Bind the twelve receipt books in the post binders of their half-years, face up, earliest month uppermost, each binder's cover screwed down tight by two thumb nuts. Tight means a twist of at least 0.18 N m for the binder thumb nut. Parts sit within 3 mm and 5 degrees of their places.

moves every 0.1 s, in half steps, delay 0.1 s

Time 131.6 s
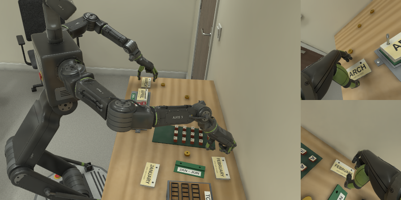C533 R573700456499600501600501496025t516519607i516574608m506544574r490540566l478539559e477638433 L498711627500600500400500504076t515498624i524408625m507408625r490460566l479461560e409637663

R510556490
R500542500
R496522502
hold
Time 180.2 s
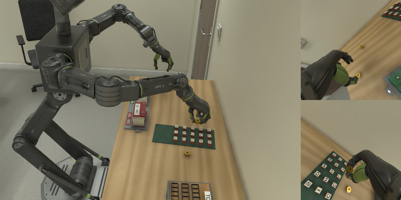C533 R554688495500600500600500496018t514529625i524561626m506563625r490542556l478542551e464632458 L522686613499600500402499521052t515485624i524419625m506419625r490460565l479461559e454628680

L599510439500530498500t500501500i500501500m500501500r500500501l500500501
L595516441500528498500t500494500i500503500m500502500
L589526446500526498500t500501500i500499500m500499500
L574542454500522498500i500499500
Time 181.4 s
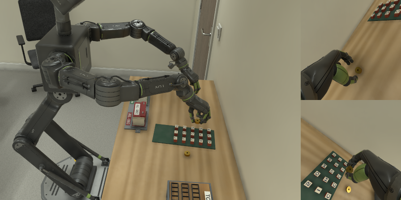C533 R554688494500600500600500496018t514528625i523560626m507562624r490543556l478542551e463631457 L558710591500600500416500554046t515484624i524422625m506423625r490460566l478461560e480641649

hold
hold
hold
L496498502
hold
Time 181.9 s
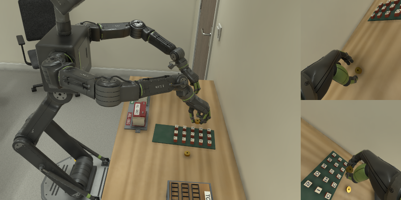C533 R554688494500600500600500496018t514528625i523560626m507562624r490543556l478542551e463631457 L558710591500600500416500554046t515484624i524422625m506423625r490460566l478461560e480641649

hold
hold
L492506496t500498500i500501500m500501500
L488516495t501493499i500503499m500504499r500500499l501500499
L488526495t500498500i500501500m500501500r500501500l501500500
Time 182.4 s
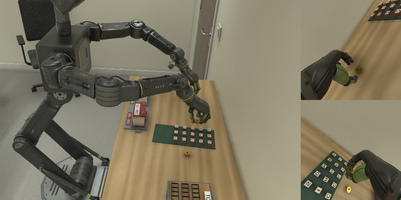C533 R554688494500600500600500496018t514528625i523560626m507562624r490543556l478542551e463631457 L558710591500600500416500554046t515483624i524423625m506423625r490460566l478461560e480642650

L492528496t500493499i500504500m500504499r500500499l500500499
L494524496t500499500i500501500m500501500r500500501l500500501
L496518498t500494499i500503499m500504499r500500499l500500499
L496510500t500503501i500501501m500500501r500500501l500500501
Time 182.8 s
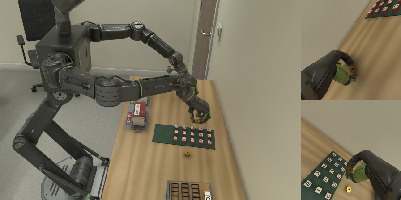C533 R554688494500600500600500496018t514528625i523560626m507562624r490543556l478542551e464631457 L557716590500600500416500554036t515477624i524426625m506427625r490460565l479461559e480644649

L496504502i500500501
hold
Lt500503500m500499500
R496498502 Lt500495500i500506500m500506500
R488494509500496500500 Lt500489500i500512500m500512500
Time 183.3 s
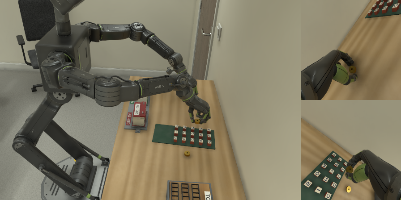C533 R554688494500600500600500496018t514528625i523560626m507562624r490543556l478542551e464631457 L557717589500600500416500554036t515479624i524427625m506428625r490460566l479461560e480645649

R475490519500490500500 L496504502i500513500m500512500
R454484538500482500500 Lt500490500i500507500m500505500
R435480553500474500500 L494506504t500499499i500502499
R421476568500466500500 Lt500494498i499503498m500503498r500500499l500500499
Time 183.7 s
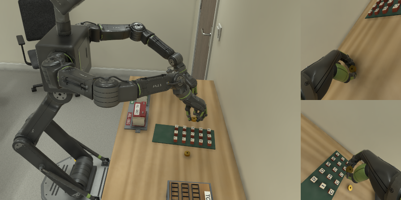C533 R549687498500600500600500503018t514528625i523560626m507562624r490543556l478542551e461631455 L557716589500600499416501554020t515472625i524436626m506437626r490460566l479461560e480645649

R412474574500464500500t501514497 Lt501490497i499507498m500507497r500500497l500500497
R410474576500462502500t502515496i499493497e481486485 L496502502t501486496i499508498m499508497l501500497
R410474574500462502500t502516496i499492497m499494498e486482491 L496498502r500500497
R408474577502462502500 L496486502t501486496r500500497l501499498
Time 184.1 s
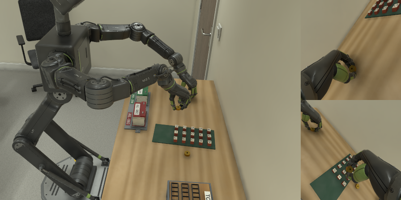C533 R532682513501600500596500528018t514529625i523560626m507562624r490543556l478542551e456628450 L557717589500600500416500554018t515471624i524437625m506438625r490460564l479461557e480645649

R408472577502462502500 L496468502t501486496l501500498e500478502
R408474575500462502500 L494434500t501488497m500506498r500500497l500500498e498460508
R410474574500462500500 L488408501t500491498i499506499m500505499r500500497l500500498
R415476570500464500500 L474396501500504500500l500500498
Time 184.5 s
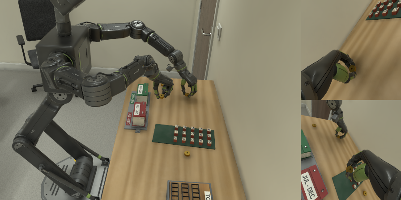C533 R513677529500600500584500554017t514529625i524560625m506562625r490543556l478542551e455625450 L556710590500600500416500554018t515470624i524437625m506438625r491460561l479460555e480641650

R425478562502470502500 L456398504500508500500t500490497r500499497l500499498
R446484545502478502500t502513496i499493498 L430410503500512500500t501489497m500505498l500499498e468454548
R465490528500486502500t502512497i499494498m500495498 L408426504500514500500t501487496i499506498m500506497e461458554
R483494513500492500500t502511497 L392442503500518500500t501486496i499507498r499499499l500499499e453466558
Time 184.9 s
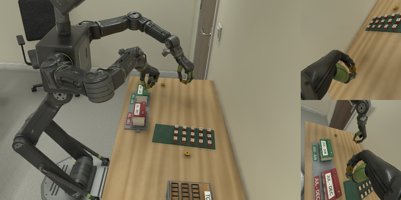C533 R498673542500600500570500571017t514529625i524560625m506562625r490543556l478542551e457623452 L547690590501600500419500558018t515471624i524437626m506438626r491459557l479459552e474630659

L380456504500520502500m500507497l500499499e449478559
L374462504500522502500t501486496r499499499e447486557
L374464504500522502500r500498499e445492555
L378466504500522502500e446496549
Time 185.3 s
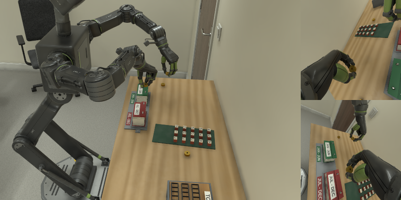C533 R496672544500600500568500574018t514528625i524560625m506562625r490543556l478542551e457623453 L523679591501600500427501569018t515470624i524437626m506439625r490458556l478458551e463625671

R498498500 L388470503500520502500e452496538
L416476502500514502500e465496526
L446484501500510502500e479498515
L474494499
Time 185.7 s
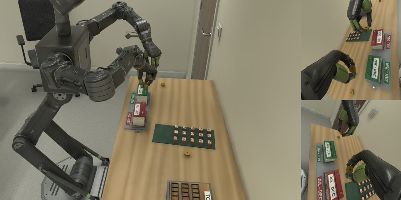C533 R495672544500600500568500574018t514528625i524560625m506562625r490543556l478542551e457623453 L501673592501600500437501578018t515470624i524437626m506439625r490457556l478458551e453624680

Lt500490497i499505498m500504498
hold
hold
hold
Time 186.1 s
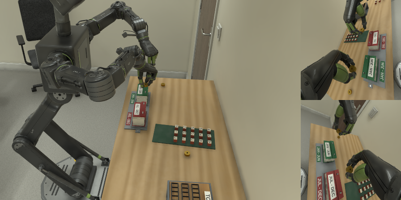C533 R496672544500600500568500573018t514528625i524560625m506562625r490543556l478542551e458623453 L498673592500600500439500579018t515471624i524437626m506438625r490457556l478458551e452624681

hold
hold
L498498498
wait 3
R498502500 L498502498
R498516500e500512502 L498514498e502516500
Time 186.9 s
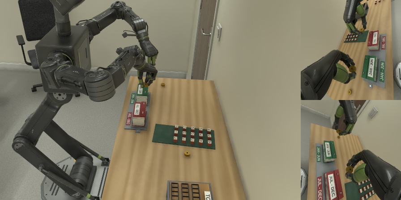C533 R496672544500600500568500573018t514528625i524560625m506562625r490543556l478542551e457623453 L498673592500600500439500579018t515471624i524437625m506438625r490457556l478458551e452624681

R498534498e500530500 L498532498e500534500
R498546498e500544500 L496546500e500546500
R498548500e502548500 L496548500e500546500
R498544500e502546500 L498544500e500544500
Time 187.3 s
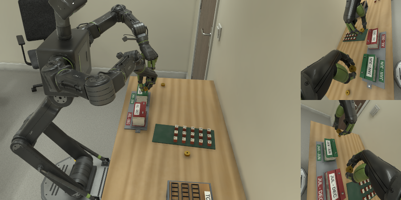C533 R496679544500600500568500574018t514528625i524560625m506562625r490543556l478542551e457629453 L498679592500600500439500579018t515471624i524437625m506438625r490457556l478458551e452630681

R498536500e500540500 L498536498e500542500
R498522498e498530500 L498522498e500534498
hold
hold
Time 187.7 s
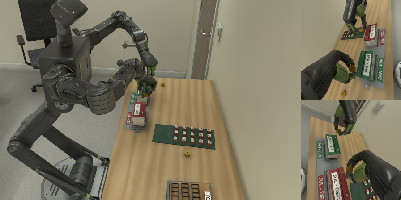C533 R496687544500600500568500574018t514528625i524560625m506562625r490543556l478542551e457637453 L497688592500600500439500579018t515471624i524437625m506438625r490457556l478458551e452638681

hold
hold
hold
R494512500 L498514500
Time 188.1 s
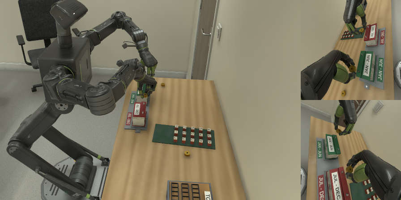C533 R496687544500600500568500573018t514528625i524560625m506562625r490543556l478542551e457637453 L497688592500600500439500579018t515471624i524437625m506438625r490457556l478458551e452639681

R492528500 L498528500
R492538498 L498536500
R492536498 L498532500
R494526500 L498526500t501490498m500505498
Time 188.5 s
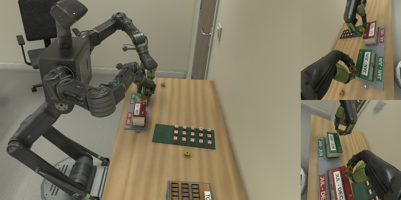C533 R495692544500600500568500573018t514528625i524560625m506562625r490543556l478542551e458640453 L498693592500600500439500579018t515471624i524437625m506438625r490457556l478458551e452641681

R496516500 L498516500
R498508500
L498500500
hold
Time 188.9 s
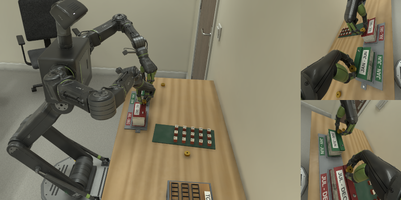C533 R495697544500600500568500573018t514528625i524560625m506562625r490543556l478542551e458642452 L498697592500600500439500579018t515471624i524437625m506438625r490457556l478458551e453643681

hold
R498500498500504500500t501515496i498492497m500494497 L498502500500504500500t502486496i498508498m500507497
R498504500500512500500t501516495m500493497 L498504500500510500500t502485496
R498504500500528500500i498491497 L498504500500526500500
R498502498500544500500t503518495 L498504500500546502500t501483495i499509497m499507497
